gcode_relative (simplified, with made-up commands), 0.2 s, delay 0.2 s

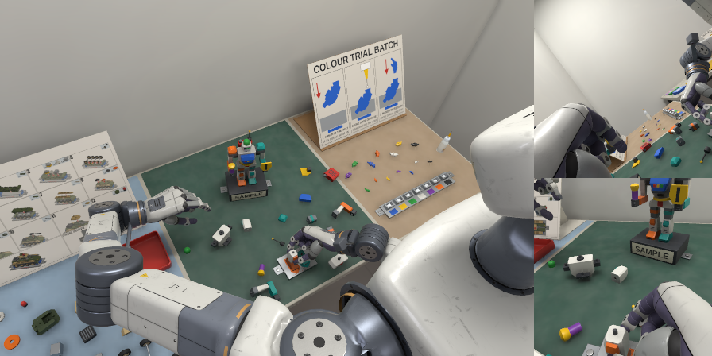R 364 15 49, 3 65 -76, 100 -1 3, 7, tips 15 32 124, 15 63 125, 7 46 62, -10 43 56, -22 42 51. L 543 206 152, -11 -69 -71, 12 70 -70, 25, tips 15 -19 124, 15 -74 126, 7 -44 74, -10 -40 66, -22 -39 60. Base. Camera 40 340 960, 51 -34 -79, -50 -87 5

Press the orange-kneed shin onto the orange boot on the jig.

T1 G91 G1 X-0.2 Y-0.1 Z-2.8 A0.0 B0.0 C0.0 S0.0
T2 G91 G1 X0.0 Y0.0 Z0.0 A0.0 B0.0 C0.0 S24.5
